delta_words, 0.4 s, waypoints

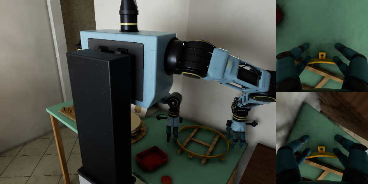R 512 619 808, 1 100 -1, -13 0 -99, 56, tips 19 -36 131, 19 36 131, -19 36 131, -19 -36 131. L 184 617 850, -2 100 0, 12 0 99, 56, tips 19 36 131, 19 -36 131, -19 -36 131, -19 36 131. Base. Camera 651, 0 38 92, 100 0 0

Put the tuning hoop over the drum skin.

R left 7 down 1 away 1 tipaway 0 close 1t500500500i500500500m500500500r500500500 L right 6 down 2 near 1 tipaway 0 open 1t500501500i500500500m500500500r500500500 B500500500
